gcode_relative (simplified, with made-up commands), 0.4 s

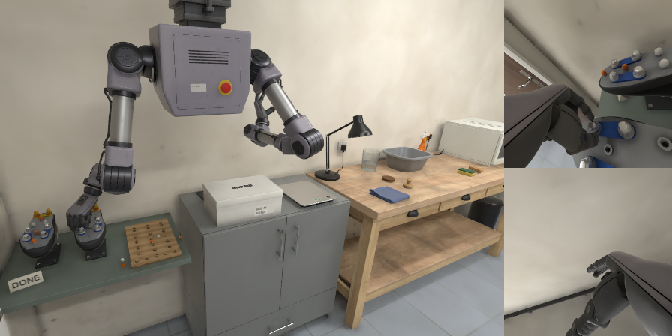R 237 -423 664, 2 -73 68, 82 40 41, 96, tips 15 -12 123, 26 105 124, 5 106 125, -16 106 122, -40 102 103. L 186 437 190, 1 0 -100, 60 -80 0, 12, tips 15 -27 124, 22 -65 126, 5 -44 74, -11 -40 66, -27 -38 60. Base. Camera -971 302 813, 83 -43 -34, -45 -89 3

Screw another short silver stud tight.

T2 G91 G1 X0.5 Y-0.6 Z-0.3 A0.1 B0.1 C24.5 S12.0
